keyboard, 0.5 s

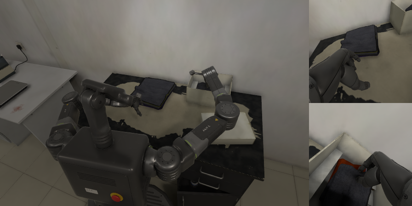R 281 763 927, 6 99 15, 36 -16 92, 2, tips 11 31 125, 18 52 126, 7 45 63, -10 43 56, -22 42 51. L -160 757 730, 31 95 -2, -6 0 -100, 47, tips 15 -5 125, 15 -90 125, 6 -43 74, -10 -40 66, -22 -39 60. Base. Camera 870, -7 70 71, 99 10 0

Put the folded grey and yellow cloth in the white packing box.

R> d15 f34 w38 i3 l1 x2 L> x1
